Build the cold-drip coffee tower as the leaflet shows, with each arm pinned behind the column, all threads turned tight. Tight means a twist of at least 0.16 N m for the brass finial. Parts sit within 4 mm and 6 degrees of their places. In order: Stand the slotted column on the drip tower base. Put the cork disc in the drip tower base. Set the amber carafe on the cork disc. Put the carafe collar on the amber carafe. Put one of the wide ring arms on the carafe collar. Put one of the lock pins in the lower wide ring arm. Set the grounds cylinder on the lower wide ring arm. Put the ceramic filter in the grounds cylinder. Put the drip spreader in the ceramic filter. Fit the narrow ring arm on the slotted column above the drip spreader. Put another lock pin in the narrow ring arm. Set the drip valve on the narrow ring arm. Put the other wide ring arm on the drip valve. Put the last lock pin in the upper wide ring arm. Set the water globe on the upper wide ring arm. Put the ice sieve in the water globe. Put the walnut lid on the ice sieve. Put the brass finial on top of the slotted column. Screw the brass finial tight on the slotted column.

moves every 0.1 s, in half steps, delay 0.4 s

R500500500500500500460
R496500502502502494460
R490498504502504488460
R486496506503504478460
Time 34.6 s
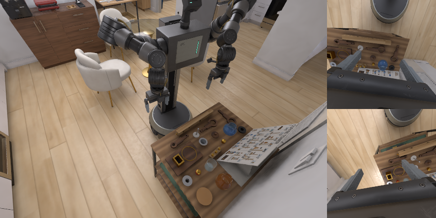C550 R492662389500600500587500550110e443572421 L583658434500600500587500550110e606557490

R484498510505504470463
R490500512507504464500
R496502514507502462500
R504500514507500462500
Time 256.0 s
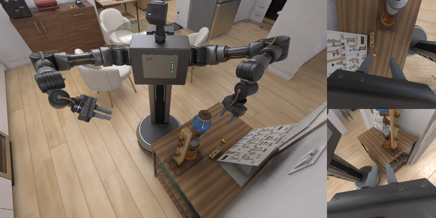C550 R437646361580560508509501400024e350611415 L587668372489599494451500587049e635590422

L538612507502500494500e512566490
L536610505502498496500e512576492
L536606505502498496500e512580496
L532596503e506568496
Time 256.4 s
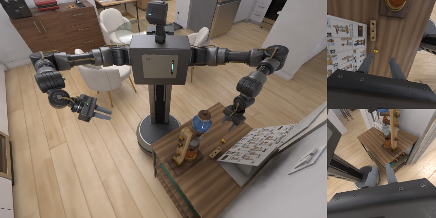C550 R437646361580560508509501400024e350610415 L597689375495600498451499587049e639601420

L528584503500500498500e504554498
L520562501500500498500e502548500
L514544502
L506524502
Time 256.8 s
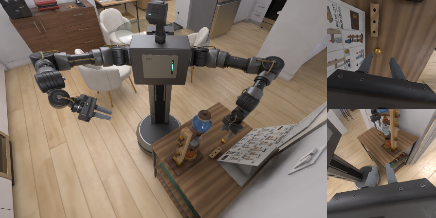C550 R437646361580560508509501400024e350610415 L605712376498600500451499587049e641616418

hold
hold
hold
hold
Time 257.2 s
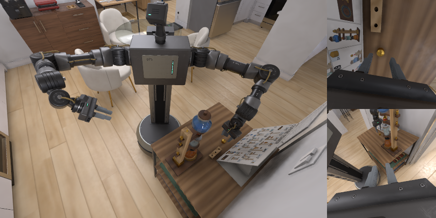C550 R437647361580560508509501400024e350611415 L609725377499600501451499587049e642626418

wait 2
L500516498
L502532496500502498500
L502540496
L500536498
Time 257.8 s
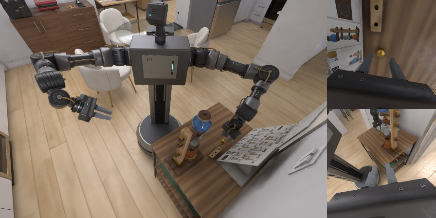C550 R437646361580560508509501400024e350611415 L610727377500600500451499587049e642626418

L500532500
L500526500
L500518500
L500510500498500500473
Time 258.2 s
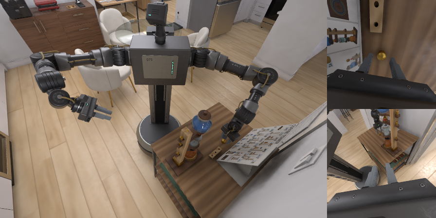C550 R437646361580560508509501400024e350611415 L610733376500600501452500587049e641629416

hold
L500502502
hold
hold
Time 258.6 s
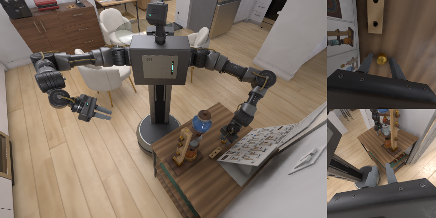C550 R437646361580560508509501400024e350611415 L610738376500600500452500587049e640632415

hold
L498478498
L494452494500500500493
L483426482500500500504
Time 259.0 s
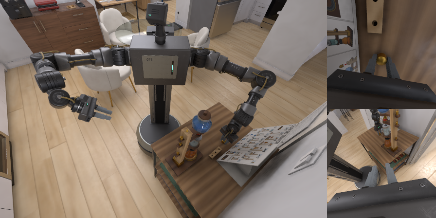C550 R437646361580560508509501400024e350611415 L610738376501600500452501587027e640632415

L475414471
L467402459502502500500e483446474
L463398457e473440467
L461394455500502500500
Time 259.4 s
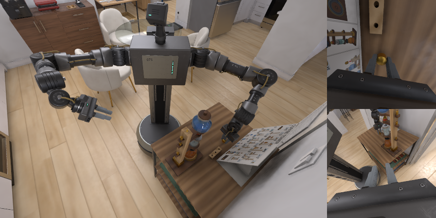C550 R437646361580560508509501400024e350611415 L609732375500600500451501587027e640630416

L463396457500502500500e469438471
L463394457500504500500e463426471
L463394455e455414471
L461396457500502500500e451416475
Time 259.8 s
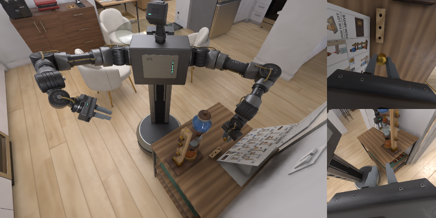C550 R437646361580560508509501400024e350610415 L603713367500600500452500588027e637620412

L459394455500502500500e445416478
L455396455500504500500e437414480
L453400455500508500500
L447404458500510500500e427428480
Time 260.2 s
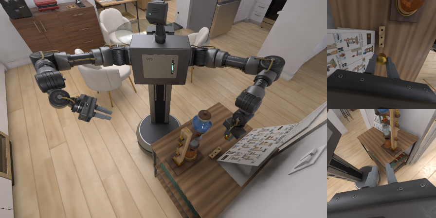C550 R437646361580560508509501400024e350610415 L595691358500600500454500589027e630606406

L441406456500512500500e419428480
L435408456500514500500e413436479
L431412456500518500500e407444479
L425418456500520500500e395444483
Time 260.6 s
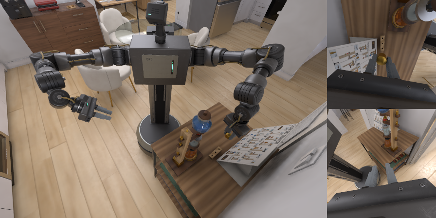C550 R437646361580560508509501400024e350611415 L586671350500600500458500591027e618589402

L423420456500520500500e388448487
L419422458500518502500e384460485
L413426463500514502500e380470490
L405434473498504500500e382474496
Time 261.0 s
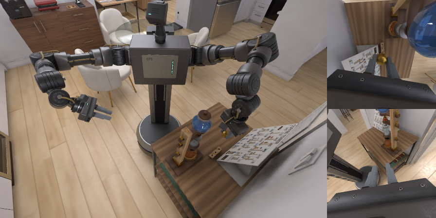C550 R437646361580560508509501400024e350610415 L573653340500600500468500595027e601576397

L400444487498492500500e390480501
L406464505500476500500e422484508
L419482520500466500500e454486509
L435496526500462500500e482488511
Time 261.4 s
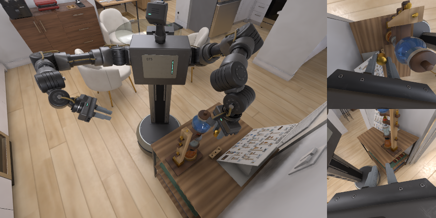C550 R437646361580560508509501400024e350610415 L556637332499600501478499598027e578567394

L445502528500462502500e492492508
L455508523500466502500
L463512519500474502500
L474522513500484500500e506502498
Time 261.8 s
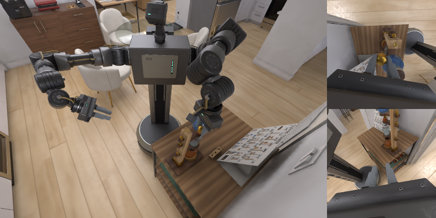C550 R436646361580560508509501400024e350610415 L537631333500600500462500592027e561564395

L488528506500492500500e510504496
L498522502e508504496
hold
hold
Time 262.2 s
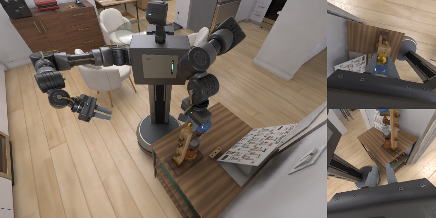C550 R437646361580560508509501400024e350611415 L528633338499600500443500582027e560563396

hold
hold
hold
hold
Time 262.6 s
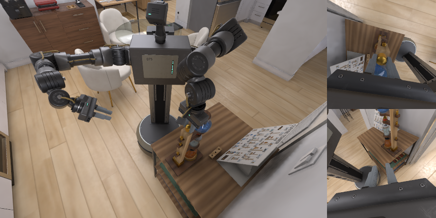C550 R437646361580560508509501400024e350610415 L528637338499600500441500581027e561564395

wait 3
L500502502
L500506504
L500510504
L500510504
L500510502
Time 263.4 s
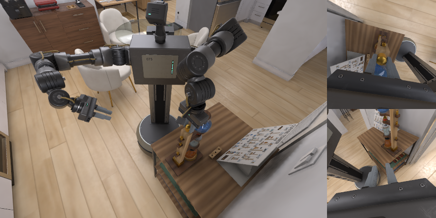C550 R437646361580560508509501400024e350610415 L527636338499600500441500581027e561564395

L500510500
L500510500
L500510500
L502510500
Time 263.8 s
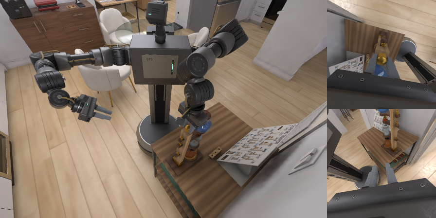C550 R437646361580560508509501400024e350610415 L527638339499600500441500581027e562564395

L502510500
hold
L500500500
hold
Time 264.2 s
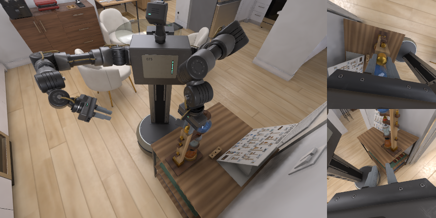C550 R437646361580560508509501400024e350610415 L527641339499600500441500581027e563565394

hold
hold
hold
hold
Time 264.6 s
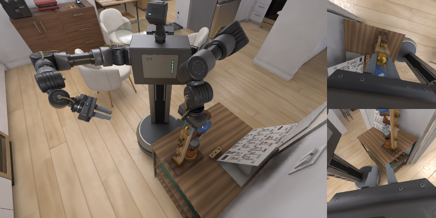C550 R437646361580560508509501400024e350610415 L527641339499600499441500581027e563566393

L500500500500528500500
L500502500500556500500
L500502500500578500500
L500502502500586500500e498494506
L502502500500592500500e502498502
L502502500500592500500e502500500
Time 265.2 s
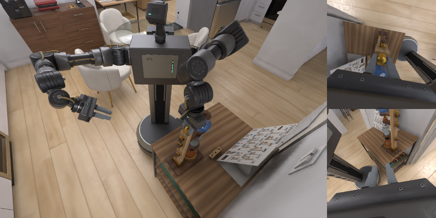C550 R437646361580560508509501400024e350610415 L527641339499600500451500587027e563565394

L502502500500594500500
L500502500500592500500
L500502500500584500500
L500502500500570500500
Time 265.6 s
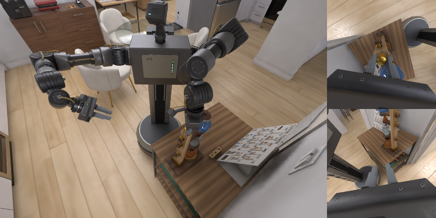C550 R437646361580560508509501400024e350610415 L527641339499600499509501600027e562564395

L502502500500544500500
hold
hold
L500502500500500500500
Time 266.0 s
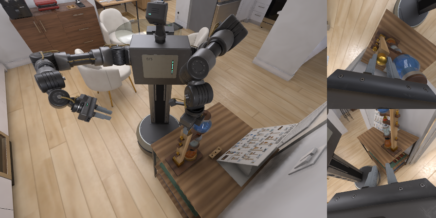C550 R437646361580560508509501400024e350610415 L527641339498600500565501576027e561562397

hold
L502500500
hold
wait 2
L502500500500500500500
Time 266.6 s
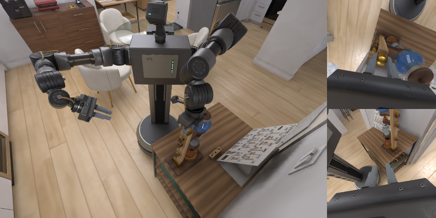C550 R437646361580560508509501400024e350610415 L527641339498600500575501566027e560561398

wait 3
L500500500500464498510
L500502500500428500500
L500502500500402500500
L502502502502390500500
L500500502502386500500
L500500500502384500500
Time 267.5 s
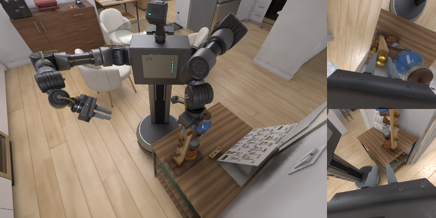C550 R437646361580560508509501400024e350610415 L527641339499600500570501572027e561561397

L500500500502384500500e506514488
L500500500502382500500
L500500500500384500500e502504498
L500500500500384500500e500498502
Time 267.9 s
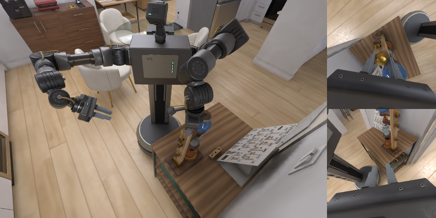C550 R437646361580560508509501400024e350610415 L527641339499600500513500599037e563565394

L500498502500384500500e500496504
L500498502502382502500e500500500
L500500502502382502500e500500502
L500500500502382500500e498498502
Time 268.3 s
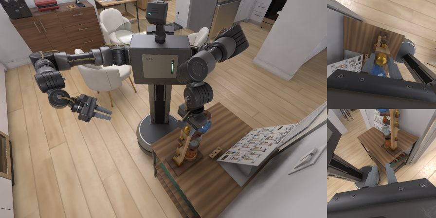C550 R437646361580560508509501400024e350610415 L527641339499600500437499578037e564567392

L500500500502384500500e500500498
L500500500500384500500e500502498
L500500500500384500500e502500500
L500500500502382500500e500502500
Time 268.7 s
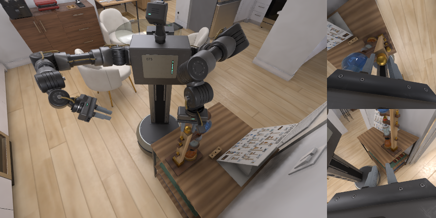C550 R437646361580560508509501400024e350611415 L527641339498600500400498497037e564567392

L500500500502382502500e500500500
L500502502502382500500e500500502
L502500500502384500500e500500500
L500498500502384500500e500502498
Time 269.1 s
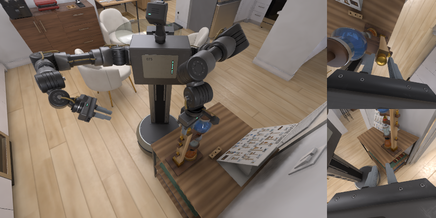C550 R437646361580560508509501400024e350611415 L527641339499600499433499425037e564567392

L500500500500384500500e500500500
L500500500500384500500e500498502
L500500502502384502500e500498502
L500500502502384502500e502500500
